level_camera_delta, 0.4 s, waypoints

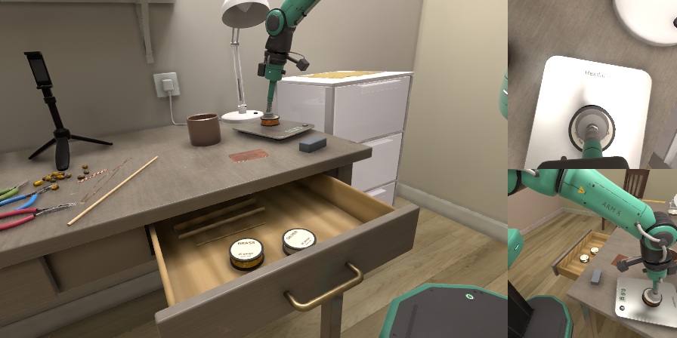R 29 187 857, -18 97 15, 54 -3 84, 0. Camera 332, -3 38 92, 100 7 0

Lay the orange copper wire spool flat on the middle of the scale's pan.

R500506500501500501500
